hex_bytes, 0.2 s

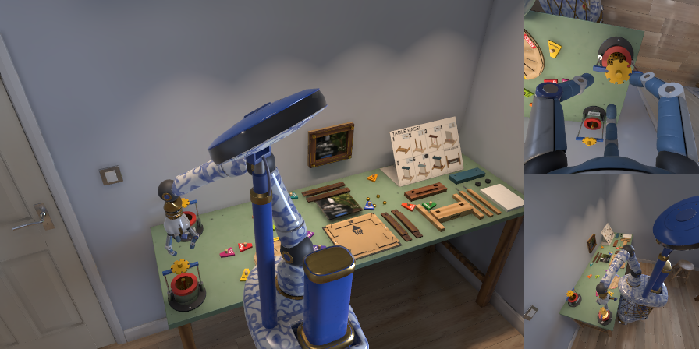R -349 1045 1074, 0 100 -1, -100 0 4, 60, tips 0 -38 147, 33 19 147, -33 19 147. Base. Camera 1337, -3 57 82, 100 5 0

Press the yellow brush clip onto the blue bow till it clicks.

done
